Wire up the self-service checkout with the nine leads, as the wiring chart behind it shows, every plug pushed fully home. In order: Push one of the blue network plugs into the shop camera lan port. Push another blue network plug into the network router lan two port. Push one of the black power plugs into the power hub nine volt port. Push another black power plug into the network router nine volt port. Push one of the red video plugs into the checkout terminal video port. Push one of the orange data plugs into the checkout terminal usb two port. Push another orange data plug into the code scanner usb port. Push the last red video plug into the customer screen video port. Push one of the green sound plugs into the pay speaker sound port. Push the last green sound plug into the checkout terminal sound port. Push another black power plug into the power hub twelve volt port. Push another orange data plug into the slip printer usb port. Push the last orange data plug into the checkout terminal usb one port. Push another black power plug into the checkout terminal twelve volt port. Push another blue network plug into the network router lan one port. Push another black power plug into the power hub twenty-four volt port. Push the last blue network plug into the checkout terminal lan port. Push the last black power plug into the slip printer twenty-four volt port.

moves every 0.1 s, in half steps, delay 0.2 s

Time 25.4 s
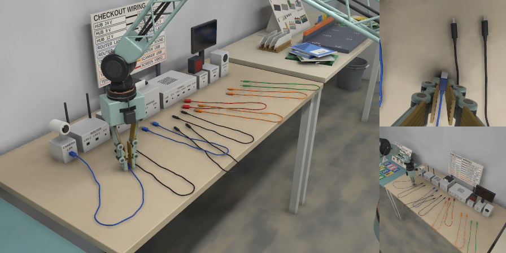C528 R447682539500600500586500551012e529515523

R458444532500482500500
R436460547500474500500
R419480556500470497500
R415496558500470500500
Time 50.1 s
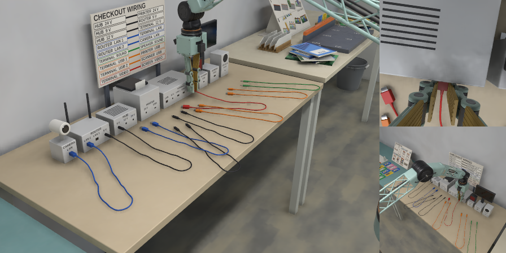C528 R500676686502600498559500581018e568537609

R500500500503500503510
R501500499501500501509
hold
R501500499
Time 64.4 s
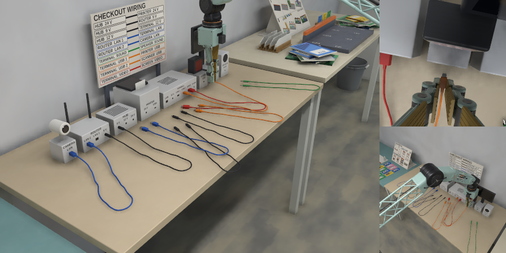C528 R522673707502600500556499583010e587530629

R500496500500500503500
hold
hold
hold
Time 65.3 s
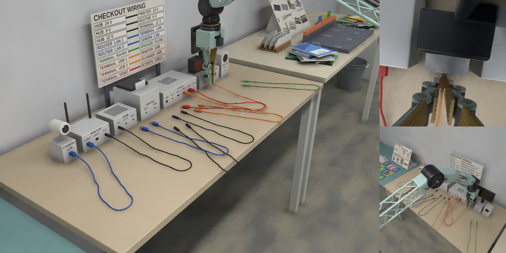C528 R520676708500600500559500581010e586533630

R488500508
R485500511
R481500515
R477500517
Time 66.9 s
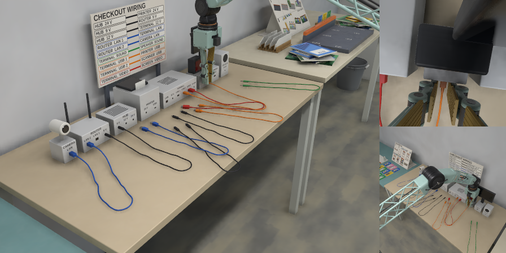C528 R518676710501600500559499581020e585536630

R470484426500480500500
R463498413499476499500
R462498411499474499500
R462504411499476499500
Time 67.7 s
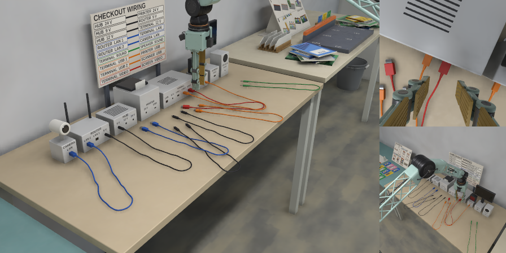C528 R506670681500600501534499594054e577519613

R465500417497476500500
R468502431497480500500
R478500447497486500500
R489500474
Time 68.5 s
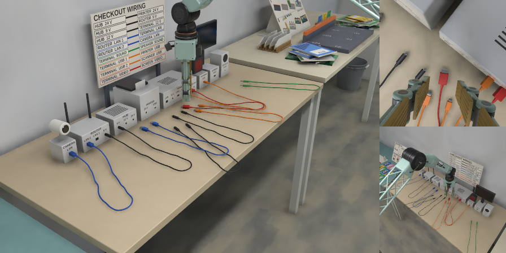C528 R494670655500600501509499600054e569513599

R500534500500504500500
R500548500500506500500
R501546501500506500500
R499536501
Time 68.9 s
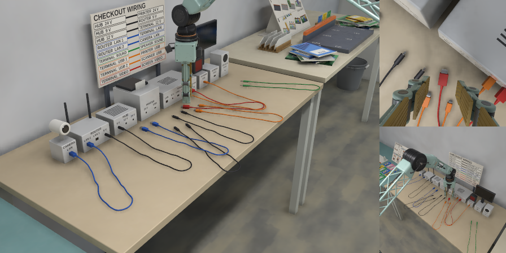C528 R494674655500600500510499599052e568516600

R499522501
R500510500
hold
hold
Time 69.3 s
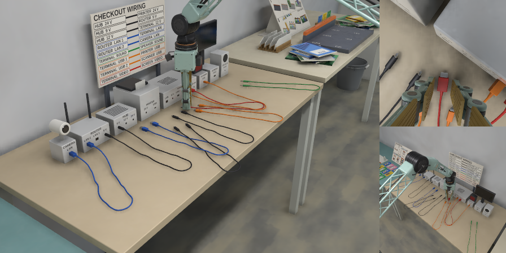C528 R494682655501600500513500599034e566521601

R500500500499500501466
hold
R500502500500500500500
hold
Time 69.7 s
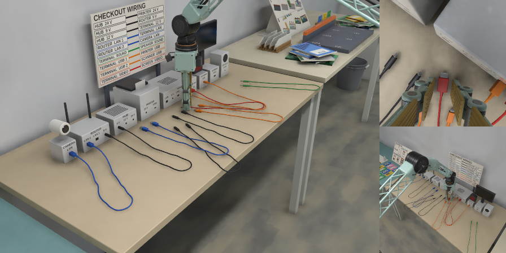C528 R494682655500600500513500599033e566521602

hold
hold
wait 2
R506476508500502500500
R515452522500506500500
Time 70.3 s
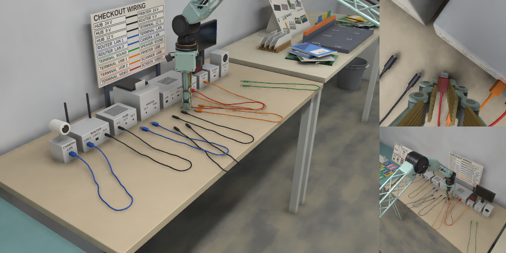C528 R494682655500600500513500599018e566521602

R529444545500510500500
R540458569499514499500
R551478584499518499500
R552492591500520500500
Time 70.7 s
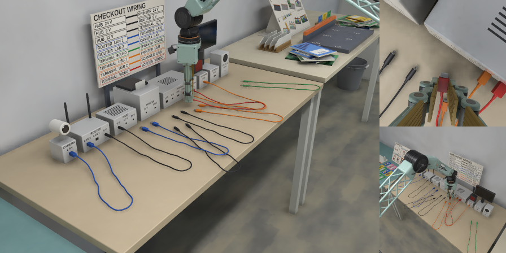C528 R498674660500600501517499599018e570516603

R554502592500518500500
R555502591501518499500
R555500591503518500500
R554500589503518500500
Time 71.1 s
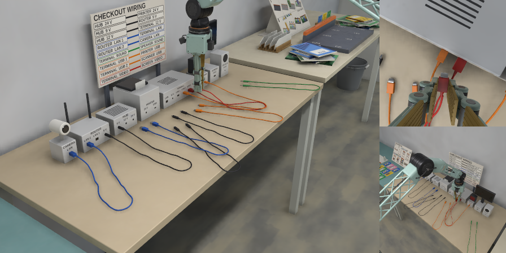C528 R509672679500600499531501595018e578518614

R552500588503518500500
R554500589503518500500
R554500589503518500500
R552502591503518500500
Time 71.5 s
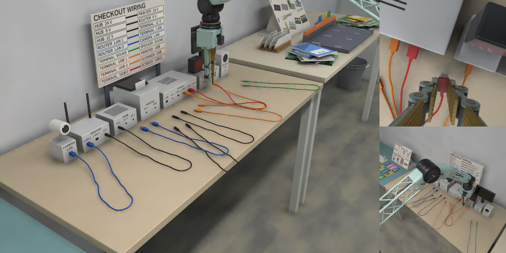C528 R521672699500600499544501590018e586523625

R549506588503516500500
R542508582503514500500
R520522559503510500500
R500530535
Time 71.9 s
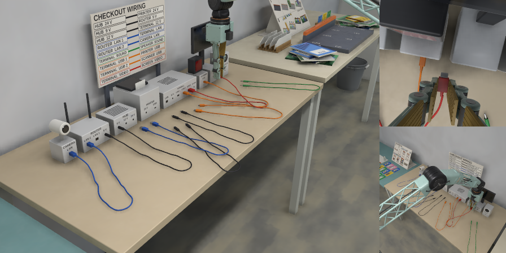C528 R533672718500600499555501583018e594531636

R492520515
R496506502
hold
R499500499
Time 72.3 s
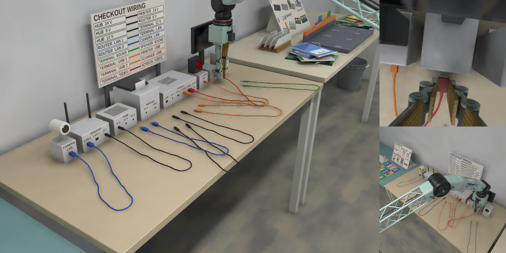C528 R535676727500600499559501581018e596541641

hold
R494502503
R489502506
R488502508
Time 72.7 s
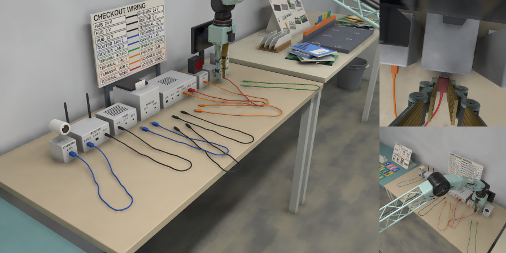C528 R535676727500600500559500581018e595540640

R490500508
R489498509
R484500512
R478500515
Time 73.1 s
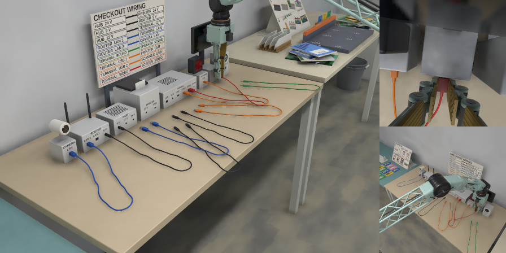C528 R533676728501600499559500581018e594543641

R475502518
hold
R484502512
R492502506
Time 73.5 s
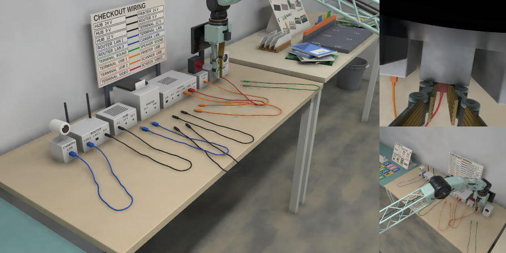C528 R531676730502600498559501581018e593549642

R499502501504500504510
R500502500503500503509
R500500500
R501500499
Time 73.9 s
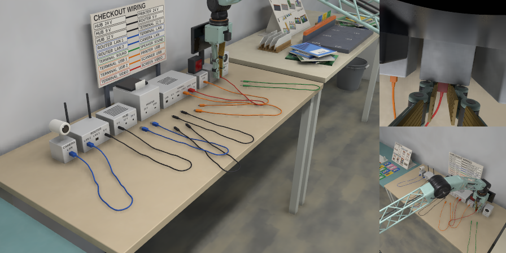C528 R531676730501600500559500581018e594546641

hold
hold
hold
hold
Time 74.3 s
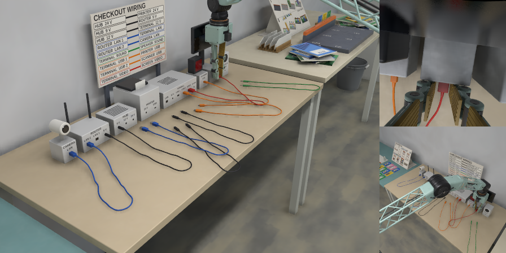C528 R531676729500600500559500581028e594545641

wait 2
R510478498500498500526
R522458496500494500500
R549460496500482500500
R571482500500472500500
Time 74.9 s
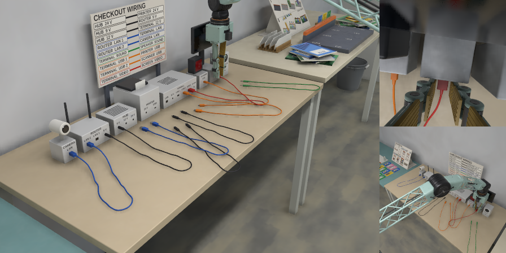C528 R533674729500600500558500582031e594543641

R584496500499468499500
R588496502499468499500
R584502503499468499500
R582502502499468499500
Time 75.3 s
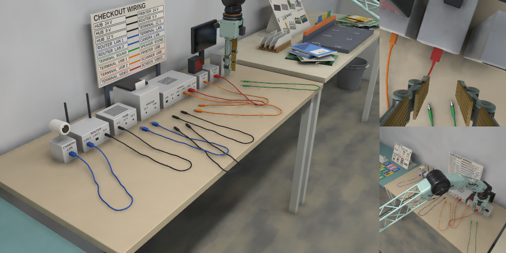C528 R548670729500600501539499592054e602530640

R572500501499472499500
R557500500499478499500
R531500501
R510502501498498496500
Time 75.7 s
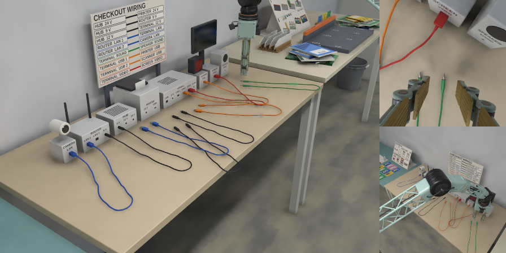C528 R565670729499600501518499598054e612521642

R500500500
R499500499
hold
R500502500500500500500
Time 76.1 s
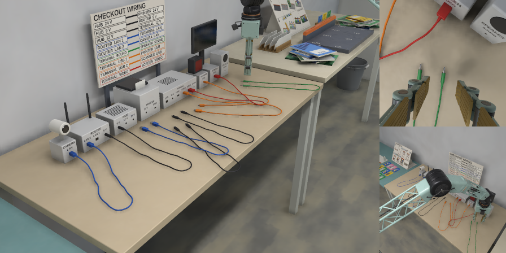C528 R567670729500600500515500599054e614520642

R500510500500500500469
R500526500
R500544500
R500550500
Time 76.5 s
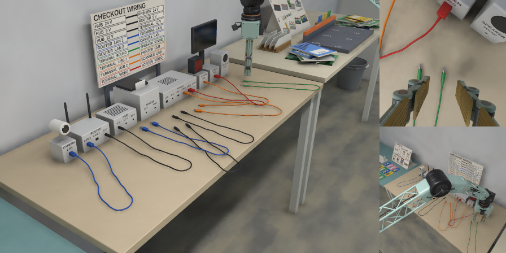C528 R567671729500600500515500599053e614521643

R501540501
R501530501
R500518500
hold
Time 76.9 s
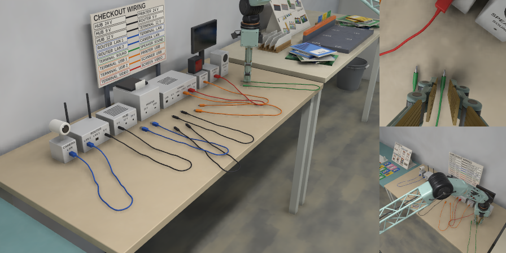C528 R568681729501600500515500599023e613527645

hold
hold
R500500500500500500477
hold
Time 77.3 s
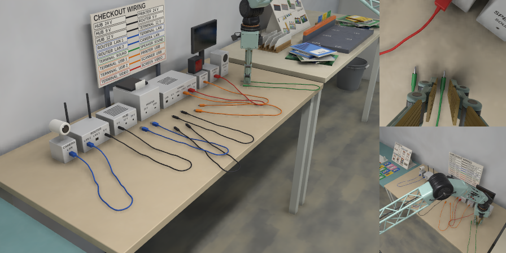C528 R567683729500600500515500599023e613528646

hold
hold
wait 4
R500502500
hold
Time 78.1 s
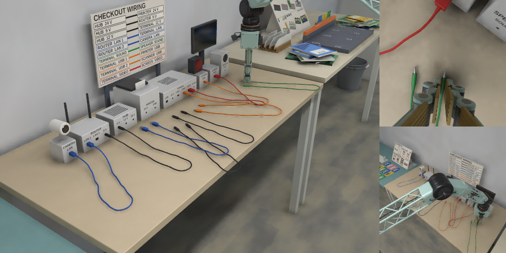C528 R568683729500600500515500599008e613528646

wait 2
R495478506500504500500
R486458512500510500500
R477448522500520500500
R466460531500528500500
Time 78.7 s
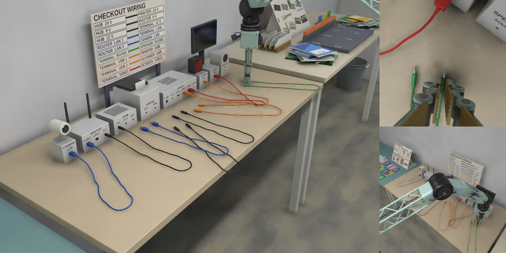C528 R567681730500600500516500599007e613527645

R459476539500532500500
R455488543500534500500
R452504543501534501500
R451514542501532501500
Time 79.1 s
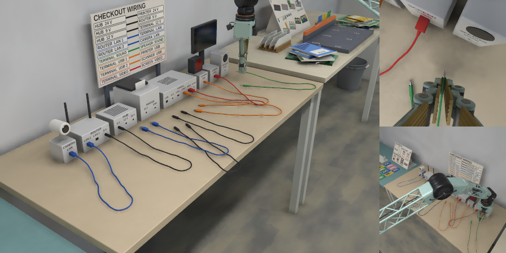C528 R561672736501600500535500594007e610531646

R459524533503526503500
R471530523503516503500
R485520513503508503500
R495508506
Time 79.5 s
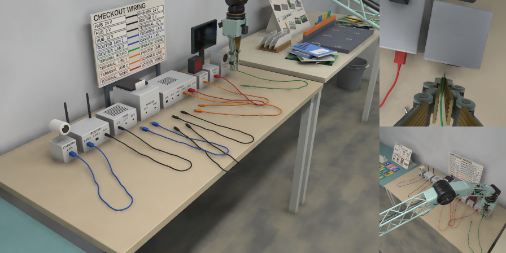C528 R551674744501600498556501583007e606548650

hold
hold
R494500503
R489500506
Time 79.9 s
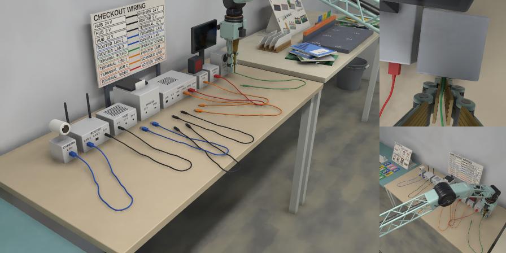C528 R549676746500600500558500581007e605551650

R489500506
R490500508
R490500508
R485502511
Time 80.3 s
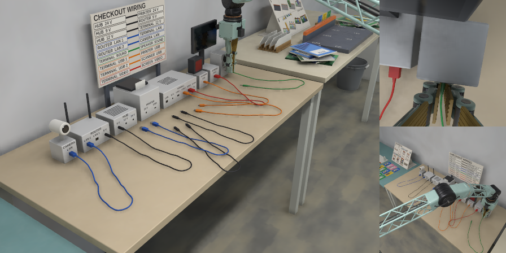C528 R548676747500600499558500581007e604554651

R484500512
R482500514
R481500515
R481500515
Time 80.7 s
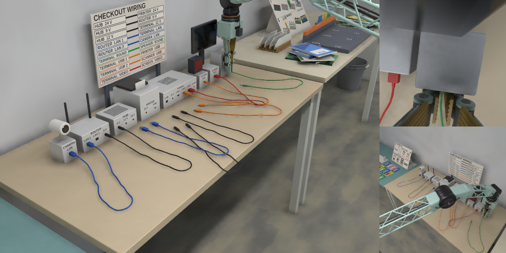C528 R546676748501600499558501581007e603560651

hold
R499502501500500500500
hold
hold
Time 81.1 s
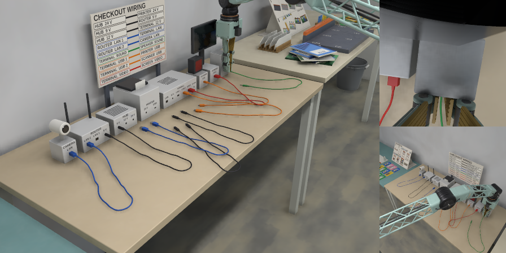C528 R545676749501600499558501581008e602564652

hold
hold
hold
hold
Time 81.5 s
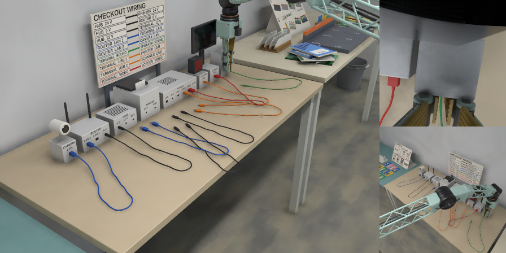C528 R545676749500600499559501581008e603562652

R500500500500500500500
hold
hold
hold
